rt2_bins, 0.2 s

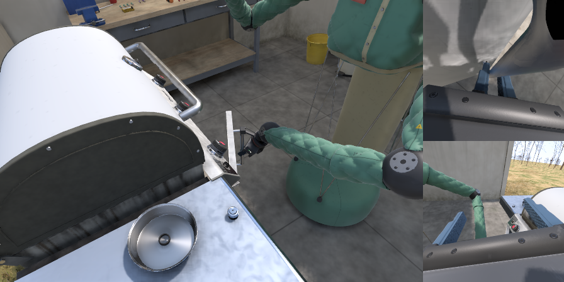R 495 -251 1247, 27 96 -7, 92 -23 32, 110. L 584 -131 609, 31 -52 -80, -86 -51 0, 16. Camera 1035 540 1456, -30 -66 -69, -87 49 -9

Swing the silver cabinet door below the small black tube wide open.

0 128 128 128 128 128 128 0 100 155 128 128 128 98 255
